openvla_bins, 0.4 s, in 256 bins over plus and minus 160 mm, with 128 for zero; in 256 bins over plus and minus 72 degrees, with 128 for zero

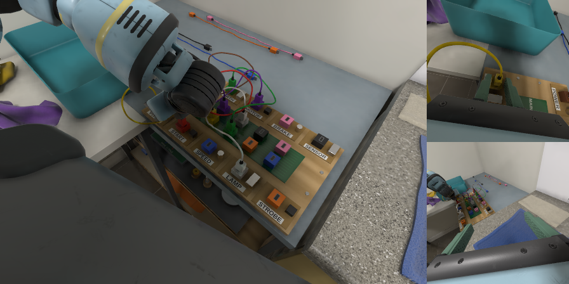R 447 81 143, -34 -47 82, 93 -31 21, 110. L -136 -100 504, -54 -7 84, 69 -61 40, 29. Base. Head 28 55. Camera 1264, 0 -57 -82

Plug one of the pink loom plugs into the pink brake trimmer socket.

128 128 128 128 128 128 255 128 124 124 124 132 125 67 128 128 128 128 128
